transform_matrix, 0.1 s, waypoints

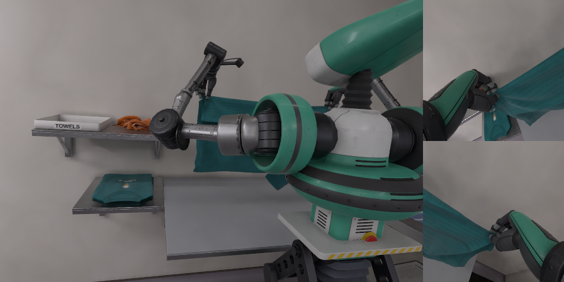R 498 -328 1350, 27 0 -96, 96 1 27, 0, tips 15 48 121, 20 59 126, 3 57 125, -13 52 122, -28 54 109. L 500 285 1351, 29 0 -96, -96 0 -29, 0, tips 18 -45 121, 24 -60 126, 3 -58 125, -13 -52 122, -28 -55 109. Base. Camera -484 488 1354, 95 -23 -19, -22 -97 9
right matrix: -0.007 0.962 0.274 0.498 1.000 0.006 0.004 -0.328 0.003 0.274 -0.962 1.350; gripper: 0.000; thumb: 0.015 0.048 0.121; index: 0.020 0.059 0.126; middle: 0.003 0.057 0.125; ring: -0.013 0.052 0.122; little: -0.028 0.054 0.109
left matrix: -0.005 -0.957 0.291 0.500 -1.000 0.004 -0.001 0.285 0.000 -0.291 -0.957 1.351; gripper: 0.000; thumb: 0.018 -0.045 0.121; index: 0.024 -0.060 0.126; middle: 0.003 -0.058 0.125; ring: -0.013 -0.052 0.122; little: -0.028 -0.055 0.109
base: 0.000 0.000 0.000

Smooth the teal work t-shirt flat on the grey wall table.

right matrix: -0.003 0.965 0.260 0.466 1.000 0.004 -0.002 -0.331 -0.002 0.260 -0.966 1.350; thumb: 0.019 0.070 0.109; index: 0.020 0.040 0.118; middle: 0.005 0.049 0.121; little: -0.027 0.054 0.109
left matrix: -0.003 -0.959 0.282 0.471 -1.000 0.006 0.010 0.292 -0.011 -0.282 -0.959 1.351; thumb: 0.019 -0.068 0.109; index: 0.020 -0.041 0.118; middle: 0.004 -0.049 0.121; little: -0.028 -0.056 0.109
